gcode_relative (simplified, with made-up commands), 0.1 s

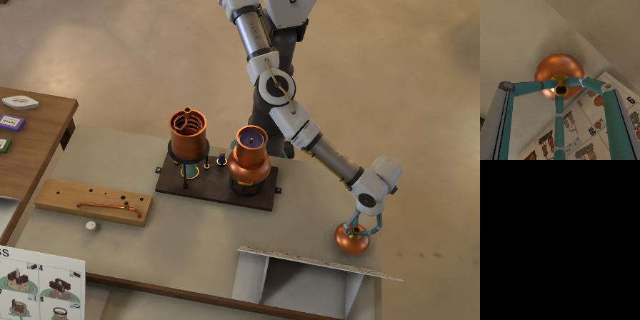R 617 42 85, 0 0 -100, 95 -32 0, 16, tips 0 -13 197, 14 7 199, -14 7 199. Base. Camera 1180 -602 1365, -57 24 -79, 32 95 6

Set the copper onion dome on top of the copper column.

G91 G1 X-5.0 Y-4.1 Z14.9 A0.0 B0.0 C0.0 S25.8
